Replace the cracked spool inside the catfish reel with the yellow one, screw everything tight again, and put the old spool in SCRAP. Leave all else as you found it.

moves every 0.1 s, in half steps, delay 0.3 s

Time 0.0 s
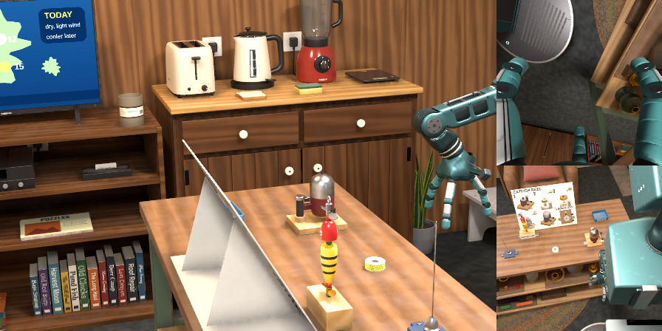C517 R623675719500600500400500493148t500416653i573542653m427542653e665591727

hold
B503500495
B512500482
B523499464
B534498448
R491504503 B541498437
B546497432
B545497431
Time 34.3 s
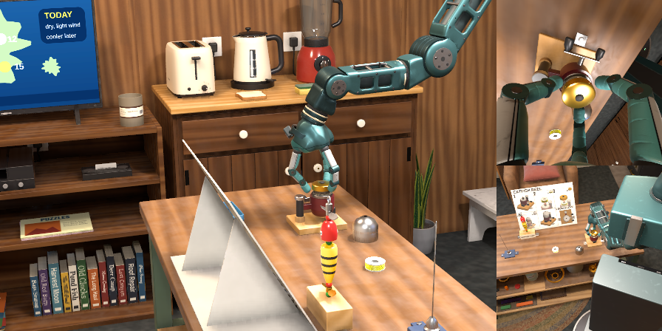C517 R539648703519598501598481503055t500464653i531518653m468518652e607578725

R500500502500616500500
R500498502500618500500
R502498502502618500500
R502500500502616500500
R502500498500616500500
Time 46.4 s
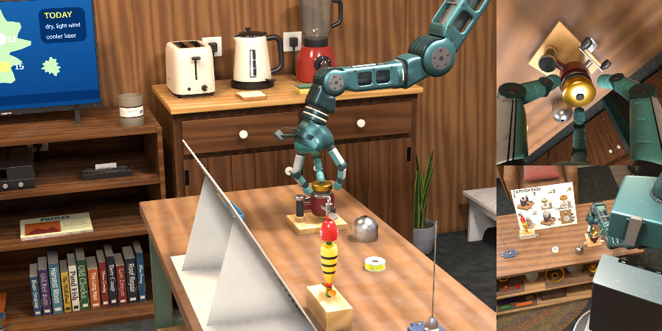C517 R539648702517598509586481548060t500461652i533519653m467519652e607578726

Rt500505500i495497500m504498500
Rt500499500i499500500m504498500
Rt500502500i498499499m501499500
Rt500506498i492496497m506497498
Rt500511497i487492495m511494496
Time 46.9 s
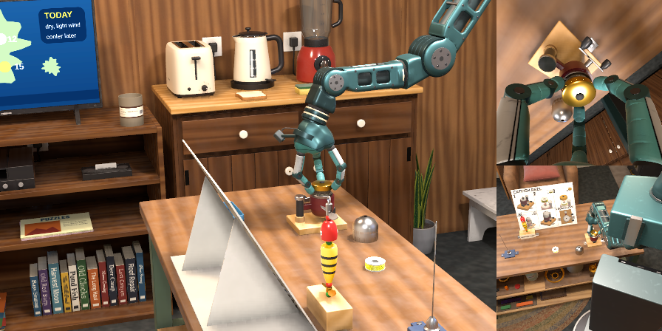C517 R539648702517598509586481548047t500468653i527516653m472516653e607578726

R500500500500496500500t500513495i484491493m514492494
R502500500500472500500i485491494
R502498500500444500500t500512496
R504498499500414500500
R504498499500394500500
R504500499500384500500
R504498499500382498500
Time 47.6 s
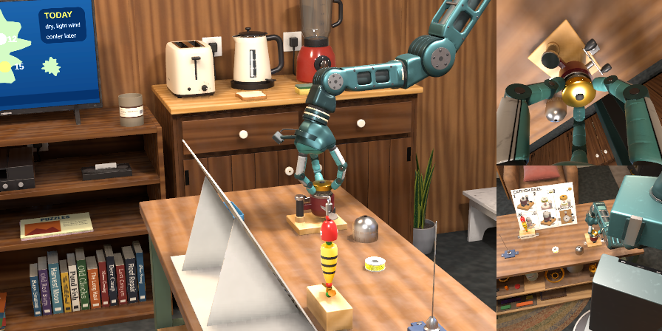C517 R540648702515598512575481563044t500469652i526515652m474515652e607578726

R504498501500384498500
R504500501500382498500
R504500501500382500500
R504498501500382500500
R503498504500382498500
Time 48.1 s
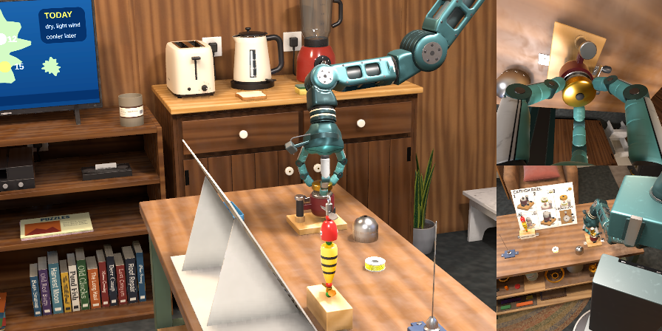C517 R540648702497598519488481597044t500469652i526515653m474515652e601574726

R503498504502382498500
R503498504502384500500
R501498504500384500500
R501498504500382500500
R501498504502382500500
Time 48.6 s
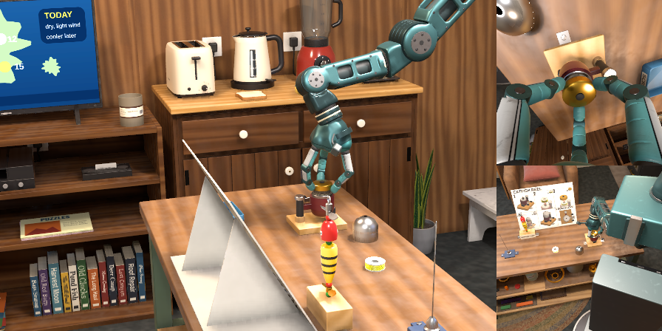C517 R540648702483598509414481547044t500469652i526515653m474515652e594568723

R501500504502382500500
R498500502500382500500
R498498502500382500500
R498498502500382502500i485490493
R498500500500382502500i485490493
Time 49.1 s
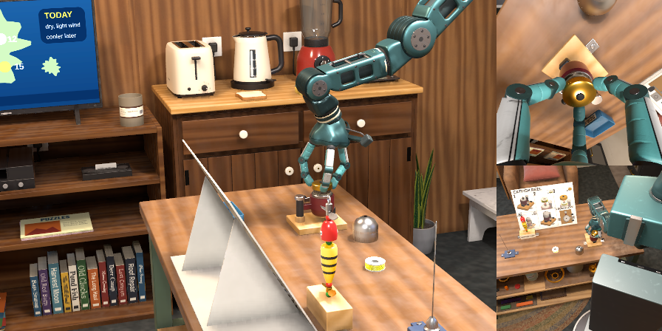C517 R540648703485598488422481440044t500469652i526515653m474515652e594566720

R498500500500382502500i485490493
R498498500500382502500i486490494
R498500498500382500500
R498500498500382500500
R500500498498384500500
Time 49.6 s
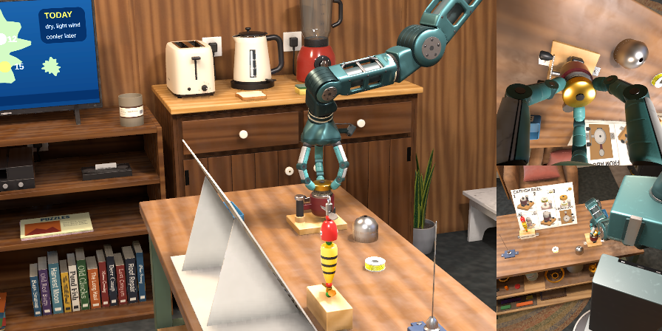C517 R540648703501598481503481402044t500470652i526515652m474515652e600572720

R500500498498384500500
R500500498498386500500
R500500498498406502500
R500500498498432502500
R500500500498464500500
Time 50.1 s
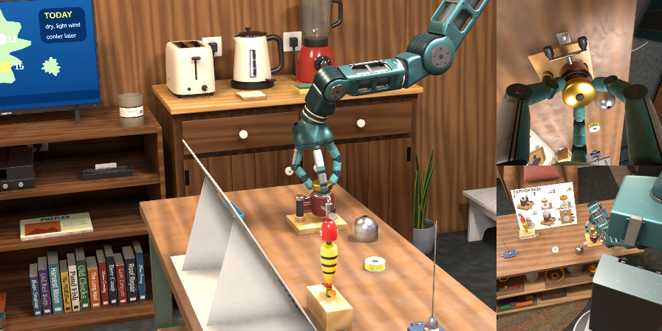C517 R540648703519598494591480463044t500469652i526515652m473515652e606577723

R500500500
hold
hold
Rt500506499i493495498m507496498
Rt500499500i499500500m501500500
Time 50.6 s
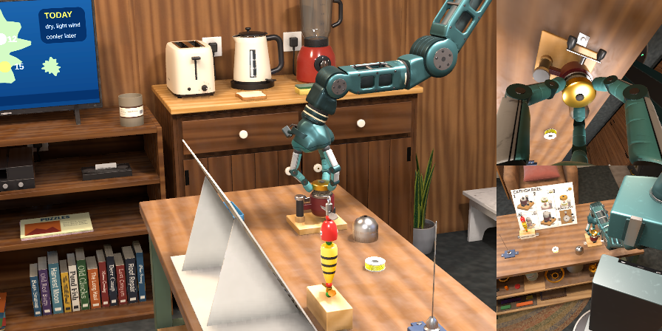C517 R539648703518598503597481513044t500470652i526515652m473515652e607578725

Ri501500500m499500500
Rt500499500i501501500m499501500
R500500500500504500500t500499500i502501500m498501500
R500500500500512500500t500498500i502501500m498501500
R502500500501534504500t500494500i506503500m495503500
R502498502499556508500t500495500m496502500
R504498501501572510500
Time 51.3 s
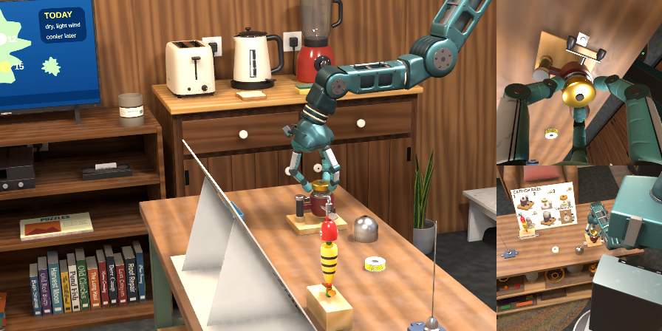C517 R539648703519598502598481511049t500467653i528516653m471517652e607578725

R504500501504580512500
R502500500506582511500
R500500500507582509500
R500498498507582509500
R502498498509582509500
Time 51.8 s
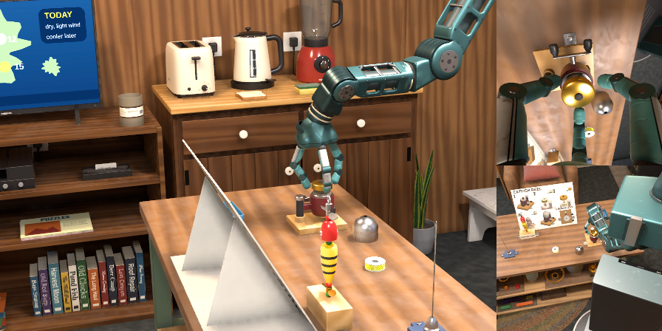C517 R540648703510599495590489457060t500462653i533519653m467519652e610580724

R502498498509572507500
R500498498508558503500
R500498500504534501500
R498498500502514500500
R500500500
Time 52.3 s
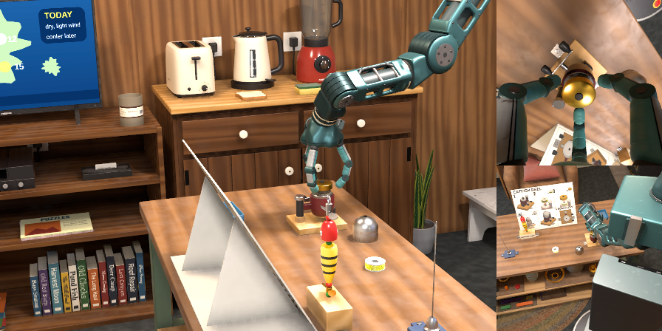C517 R540648703500600499542499409060t500462653i533519653m467519652e605575717

hold
Rt500503500i497498500m502499500
Rt500506500i495497500m504498500
R500500500498498500500
Rt500506500i495497500m504498500
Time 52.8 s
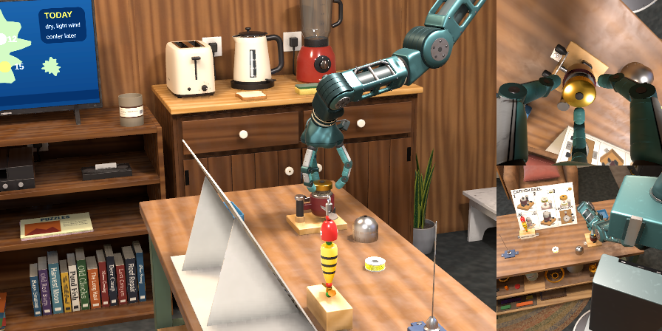C517 R540647703500600500532500405060t500462653i533519653m467519652e602571715

R500500500t500505500i495497500m504498500
Rt500505500i495497500m504498500
Rt500500499i495497500m504498500
Rt500504499i495497498m504498499
Rt500509497i490494496m509495497
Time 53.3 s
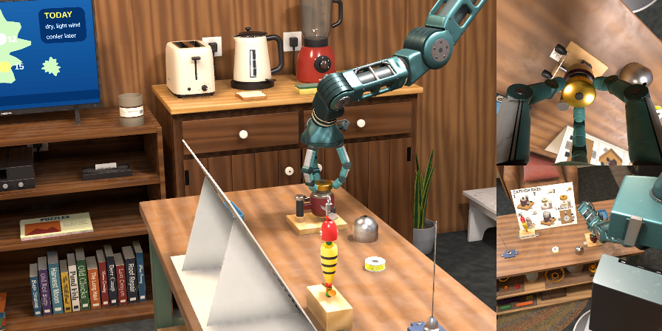C517 R540647703500600500533500406046t500469653i526515653m472516653e602572715

Rt500513495i486492493m513492494
R500500500500496500500i486492493m514492494
R500500500500472500500t500512496
R500498498500446500500m513492495
R500498498500428500500
R500498500500418500500
R500498500498414502500
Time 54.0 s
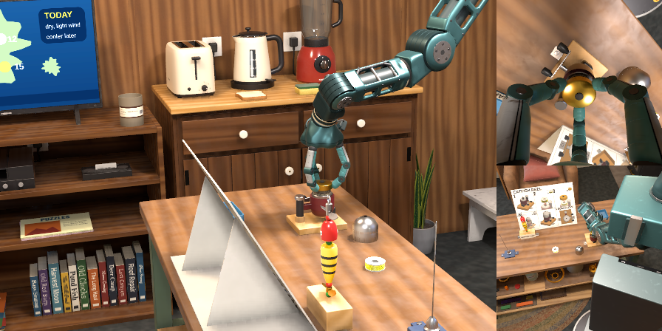C517 R540648703500600500540500408042t500471652i525514652m474515652e604573716

R500500500498414502500
R502500500500414500500
R502498500500416500500
R500498500500424500500
R500496500498440500500
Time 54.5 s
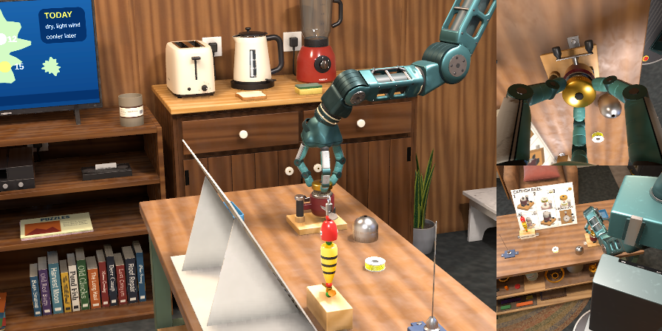C517 R540648703500600500593500463042t500471652i525514652m474515652e615582723

R502494500500466500500
R502496500500486500500
hold
hold
hold
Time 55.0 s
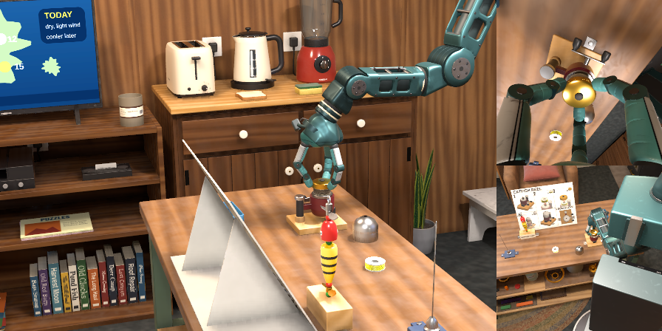C517 R540646702500600500599500514042t500471652i525514652m474515652e619585728

R501482504500504500500
R504466512500506500500
R513462536500514500500
R524474567500524500500i487491495m512492495
R531488592500534500500
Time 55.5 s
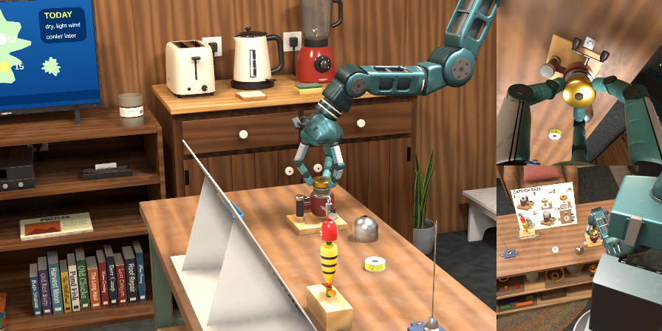C517 R540644703500600500599500513042t500471652i525514652m474515652e619585728

R535502604500538500500
R533534600502536498500i487491495m513492495
R528564585502532498500i487491495m513492495
R519592560502524500500i487491495m512492495
R511604537500516500500i487491495m512492495
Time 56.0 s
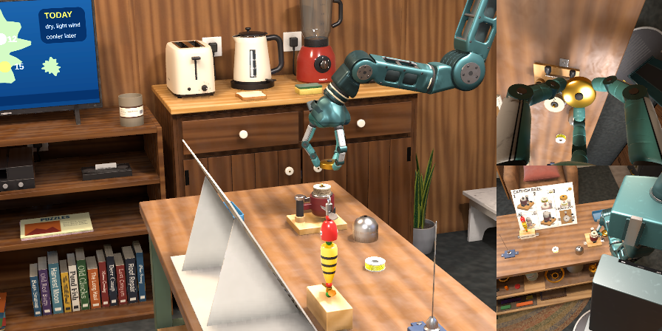C517 R547641723500600499599500488042t500471652i525514652m474515652e627589735

R506600515500508500500i487491494m512491495
R501584506i487491494m512491495
R500560500i487491494m512491495
R500538500i487491495m512491495
R500516500500502502500i487491495m512491495
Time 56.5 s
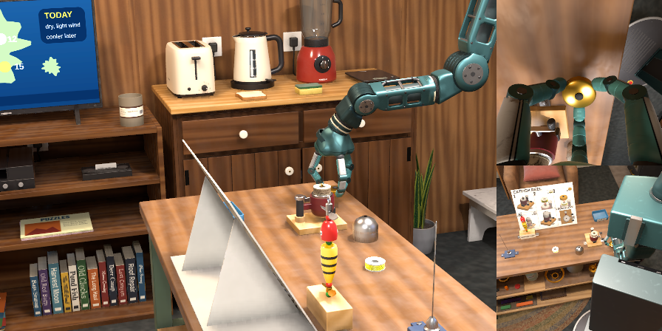C517 R551664735501600499596499472042t500471652i525514652m474515652e631590738

Ri487491495m512491495
R502504500500500500500i487491495m513491495
Ri487491495m513491495
R498500500500500500500i487491495m513491495 B500500500
Ri487491495m513491495
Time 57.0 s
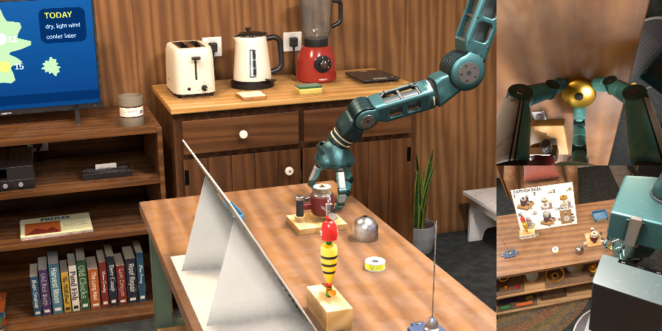C517 R550671735500600500596500471042t500471652i525514652m473515652e628589738

Ri487491495m513491495
Ri487491495m512491495
Rt500510497i489492496m511492496
R502502500t500504499i495497499m505497499
R504504499t500499500i501500500m499500500
hold
R504504499t500499500i502501500m499501500
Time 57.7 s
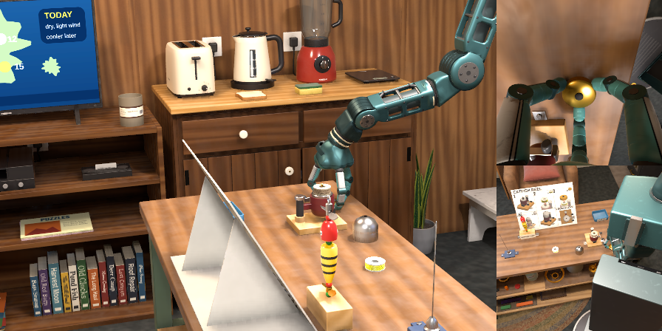C517 R550671735500600500596500471043t500471652i525514652m473515652e628589738

R504502499500502498500t500498500i502501500m498501500
R502500500t500495500i505503500m496502500
R502482500t500492499i509505500m493504500
R500460498t500491499i507504500m495503500
R493434483500496500500t500496500i504502500m498501500
R487416464500490500500
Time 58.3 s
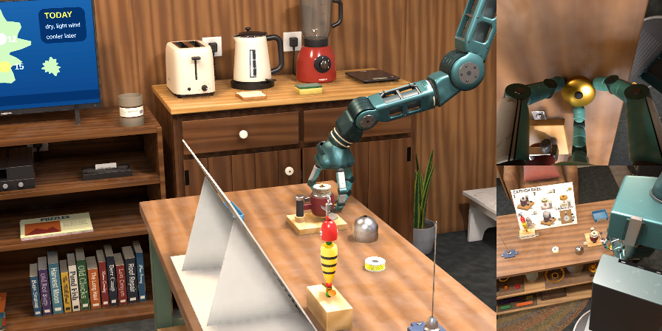C517 R550671734500600500595500470049t500467653i528516652m471517652e628589738

R479412440500484500500t500502501
R475420423500478500500
R469428409500476500500t500501500
R469436408500478498500
R472454415500480498500
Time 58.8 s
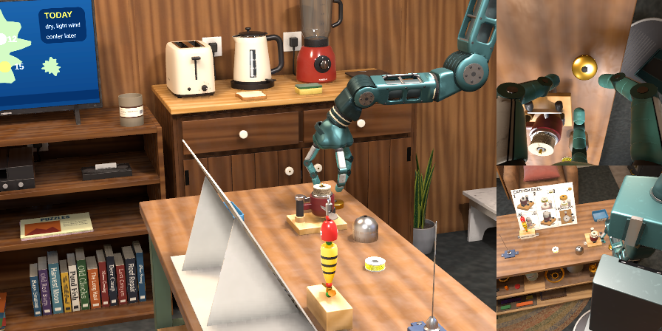C517 R548654728500600500597500476062t500460653i534520652m466519652e630590736

R475478427500484500500
R485514450498490500500
R492542475498494500500
R499550492
R500538500
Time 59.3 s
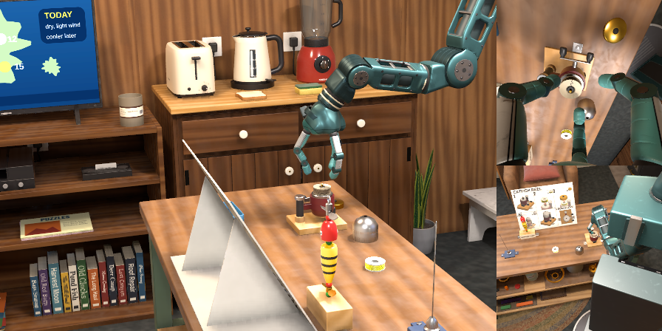C517 R541641708500600500600500494061t500461653i534520652m466519652e620586728

R500520500
R500508502
hold
hold
Rt500502500i499499500m501499500
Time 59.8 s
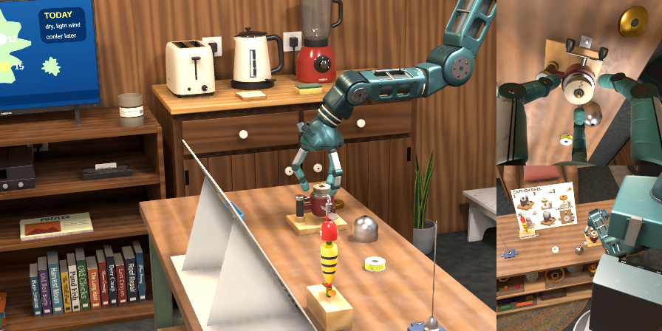C517 R540649702500600500600500497061t500461653i534520652m466519652e618584727

Rt500505500i496498500m504498500
Rt500505500
Rt500505500i496498500m504498500
Rt500505500i496498500m504498500
Rt500505500i496498500m504498500
Rt500505500i496498500m504498500
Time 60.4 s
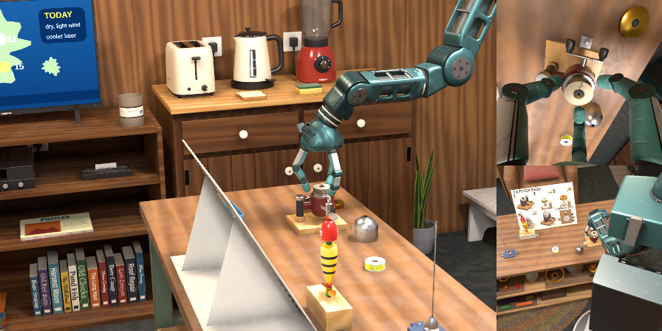C517 R540650702500600500600500497054t500465653i531518652m469518652e618585727

Rt500505500i496498500m504498500
Rt500505500i496498500m504498500
Rt500500499i496498500m504498500
Rt500499499i496498500m504498500
Rt500504499i498499499m502499499
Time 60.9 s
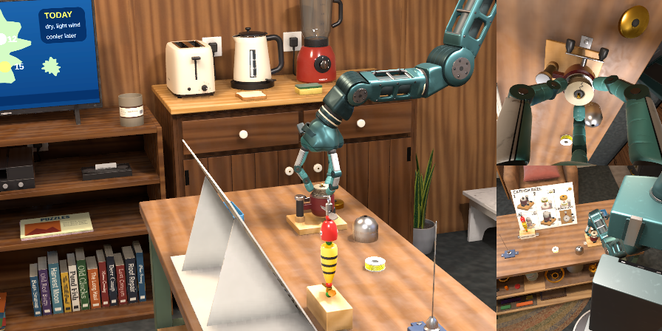C517 R540650702500600500600500497041t500472653i526515652m474515652e618585727

Rt500508498i495497497m506497497
Rt500511497i491494496m510494496
R500498500t500511496i489494495m511493495
R500484500i490494496
R500464500i490494496m510494496
R500444500500502500500m510494496
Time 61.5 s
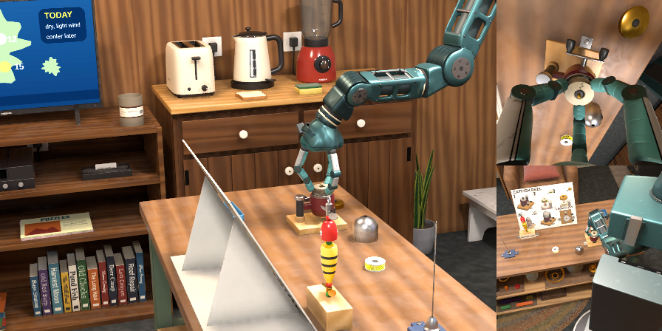C517 R540650702500600500600500497036t500474652i523513652m477513652e618585727

R498430502500504500500
R489410510500506500500
R479392519500512500500
R463390536500520498500
R445400554502528498500
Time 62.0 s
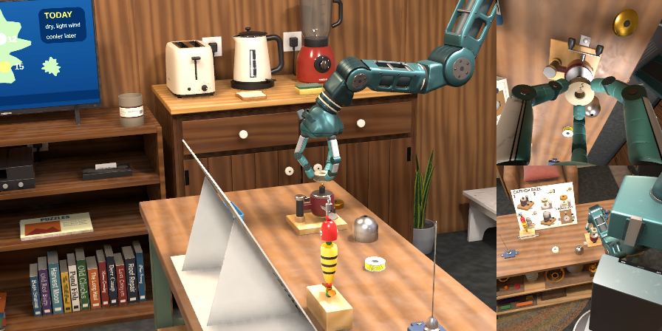C517 R540639703500600500600500496036t500475652i523513652m477513652e619585727

R428426573502536498500
R417452583500540500500
R410478590500540500500
R408492594502540500500
R410500592502538500500
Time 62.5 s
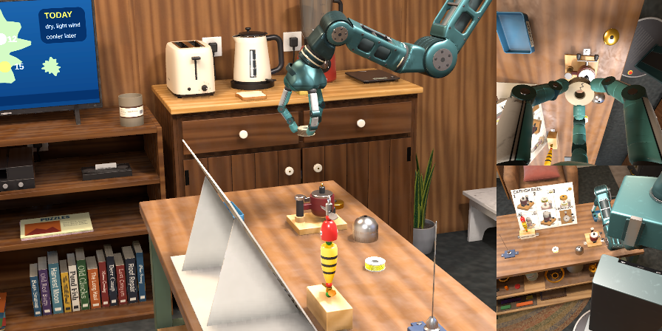C517 R529614713500600500597500476036t500475652i523513652m477513652e606578727

R413504585500536502500
R431510568500530502500
R452516547502524502500
R475514524502514502500
R491506507
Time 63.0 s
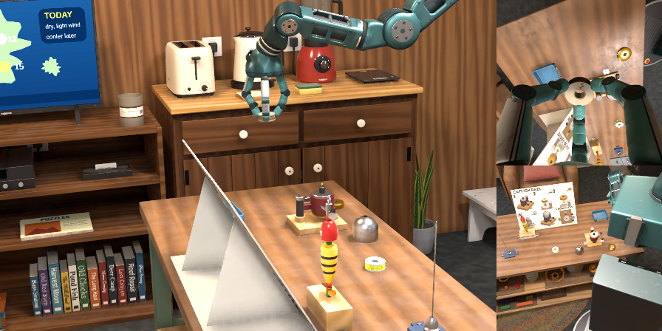C517 R506612737501600499583499444036t500475652i523513652m477513652e585560734

hold
R500500498500500502500
R500500500500500502500
R500500500
hold
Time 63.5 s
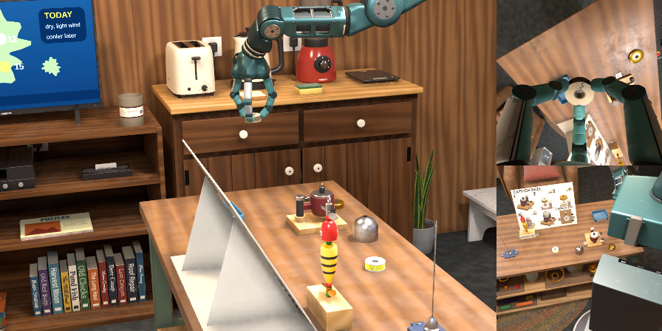C517 R499614743501600500576499435036t500475652i523513652m477513652e578549736

hold
B507500508
Ri491493496m510493496 B522500525
R496502499 B538502544
Ri491493496m510493496 B548503558
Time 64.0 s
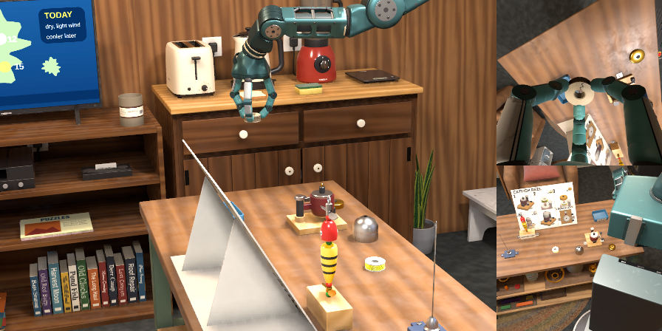C517 R499614743500600500576500435036t500475652i523513652m477513652e578550736

R486510497i491493496m510493496 B549503558
Ri491493496m510493496 B542502548
Ri491493496m510493496 B528501532
R514490500i491493496m510493496
R518488505i491493496m510493496
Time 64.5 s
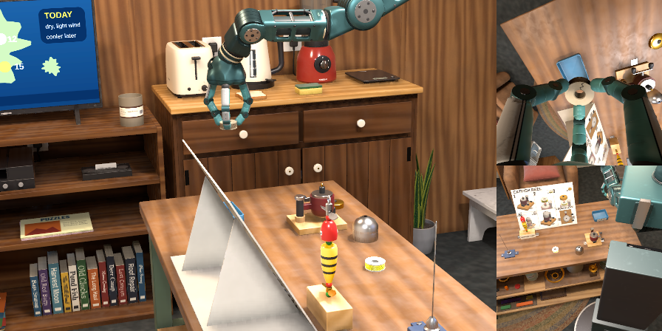C517 R482615723500600500585500447036t500475652i523513652m477513652e562550727

Ri491493496m510493496
R504496504i491493496m510493496
Ri491493496m510493496
Ri491493496m510493496
Ri491493496m510492495
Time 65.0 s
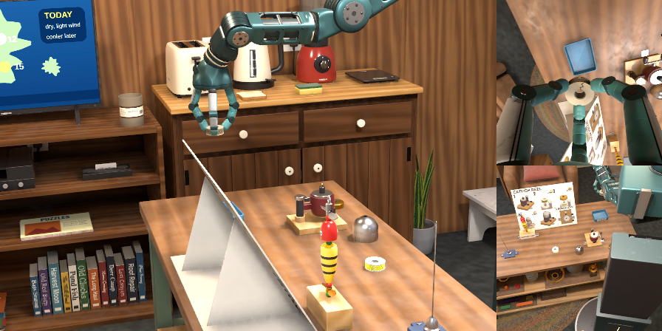C517 R477614713500600500588500452036t500475652i523513652m477513652e556551722

Ri491493496m510492495
Ri491493496m510492496
Rt500509497i491493496m510493496
Ri491493496m510493496
R496508500i491493497m510492496
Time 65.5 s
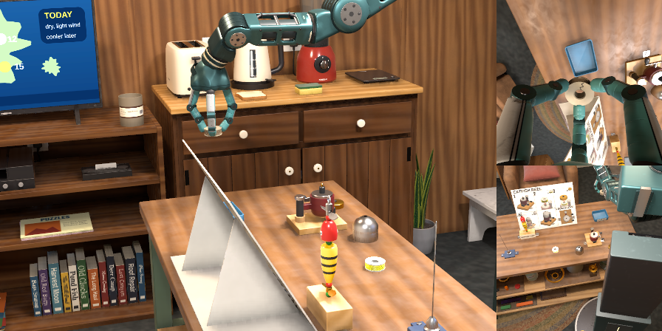C517 R476615714500600500587500451036t500475652i523513652m477513652e555550723

R498516500i491493496m510492495e500514500
R500526500i491493496m510492495e500530500
R502538500i491493496m510492496e500542500
R502546500i491492496m509492496e498544500
R500556500i491492496m509492496e498542500
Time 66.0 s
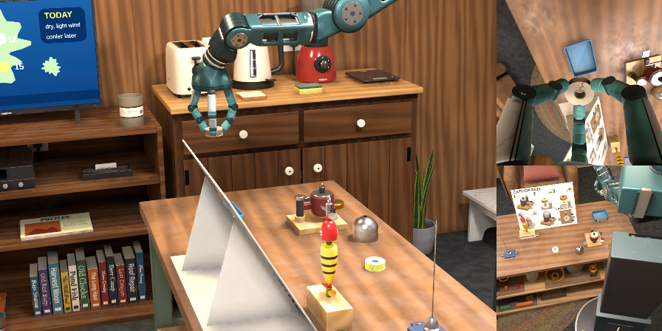C517 R476616714500600500587500451036t500474652i523513652m477513652e555551722

R498554500i491492496m510492496e498542500
R498548500i491492496m510492496e498542500
R500540500i491492496m510492496e500544500
R502540500i491492496m510492495e500544500
R502542500i491492496m510492495e500544500
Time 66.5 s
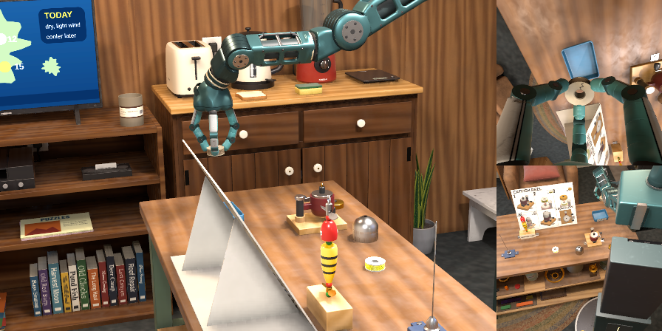C517 R476628714500600500587500451036t500474652i523513652m477513652e555562722

R500542500i491492496m510492495e500542500
R498542500i491492496m509492496e500542500
R498542500i491492496m509492496e500544500
R500546500i491492496m509492496e500546500
R502546500i491492496m509492496e500546500
